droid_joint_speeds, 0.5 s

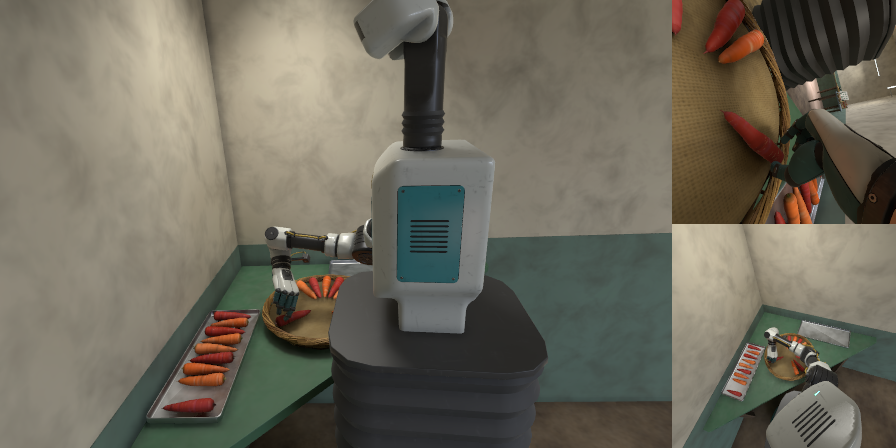R joints 12 37 81 81 -108 -135, 369 -342 71, 27 32 -91, -66 74 6, 19, tips 15 23 124, 15 71 125, 7 43 73, -10 40 65, -22 39 57. Torso joints 453. Base. Camera 45 610 717, 14 -93 -34, -99 -13 -5

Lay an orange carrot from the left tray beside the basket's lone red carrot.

[0.22, -0.42, 0.13, -0.40, 0.22, 0.63, 0.80, 0.000, 0.000, 0.000, 0.000, 0.000, 0.000, 0.000, 0.000, 0.002, 0.000, 0.000, 0.002, 0.000, 0.000, 0.006, 0.000, 0.000, 0.000, 0.000]
